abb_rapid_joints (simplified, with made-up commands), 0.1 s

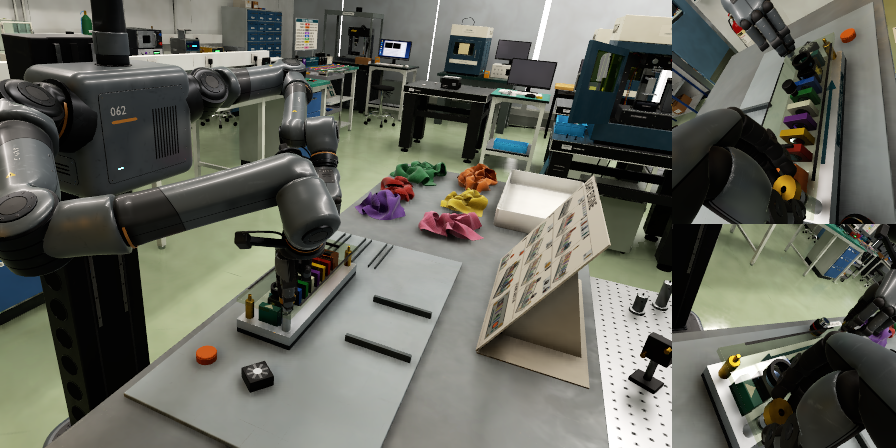R joints 56 45 -42 90 107 -95 -74, 541 -106 112, 0 0 -100, -58 82 0, 22, tips 17 27 124, 25 66 125, 6 64 125, -13 40 66. L joints 42 94 -54 141 75 -39 14, 452 166 111, 0 0 -100, -62 78 0, 22, tips 17 -27 124, 25 -65 124, 6 -66 125, -13 -40 66. Torso joints 657. Base. Camera 888 -692 545, -38 83 -40, 89 44 7
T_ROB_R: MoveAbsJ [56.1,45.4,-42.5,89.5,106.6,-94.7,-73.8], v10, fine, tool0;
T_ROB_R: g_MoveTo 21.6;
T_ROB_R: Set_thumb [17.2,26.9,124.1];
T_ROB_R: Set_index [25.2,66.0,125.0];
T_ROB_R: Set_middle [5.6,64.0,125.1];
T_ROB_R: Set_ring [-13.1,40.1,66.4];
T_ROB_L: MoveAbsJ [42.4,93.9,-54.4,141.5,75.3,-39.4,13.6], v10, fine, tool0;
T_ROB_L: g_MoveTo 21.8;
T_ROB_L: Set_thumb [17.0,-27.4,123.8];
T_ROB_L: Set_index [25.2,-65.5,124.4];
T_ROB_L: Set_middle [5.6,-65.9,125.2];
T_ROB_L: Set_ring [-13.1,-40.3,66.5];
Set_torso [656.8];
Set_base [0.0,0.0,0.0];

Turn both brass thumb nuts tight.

T_ROB_R: MoveAbsJ [56.2,45.3,-42.4,89.2,106.7,-94.9,-74.0], v20, fine, tool0;
T_ROB_R: g_MoveTo 5.0;
T_ROB_R: Set_thumb [18.2,42.9,120.1];
T_ROB_R: Set_index [24.2,58.0,123.0];
T_ROB_R: Set_middle [5.6,58.0,122.1];
T_ROB_R: Set_ring [-13.1,40.1,64.4];
T_ROB_L: MoveAbsJ [42.5,93.7,-54.4,141.3,75.3,-39.7,13.6], v10, fine, tool0;
T_ROB_L: g_MoveTo 20.5;
T_ROB_L: Set_thumb [17.0,-28.4,122.8];
T_ROB_L: Set_index [25.2,-66.5,124.4];
T_ROB_L: Set_middle [5.6,-63.9,124.2];
T_ROB_L: Set_ring [-13.1,-40.2,66.6];
